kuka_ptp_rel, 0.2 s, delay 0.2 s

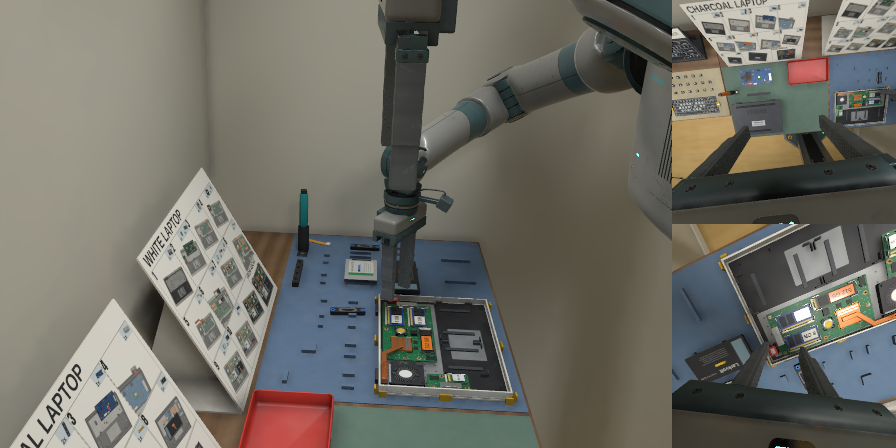R joints 28 66 -57 119 58 -79 82, 417 -390 57, 0 0 -100, 55 84 0, 56. L joints 117 43 -91 117 -64 96 -105, 485 193 513, 0 0 -100, 0 -100 0, 128. Torso joints 874. Base. Camera 551 908 736, -1 -92 -39, -100 0 3

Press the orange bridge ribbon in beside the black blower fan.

R: PTP_REL {A1 -2.45, A2 2.76, A3 3.08, A4 -4.63, A5 3.48, A6 2.88, A7 13.59}
R: GRIP(77.2)
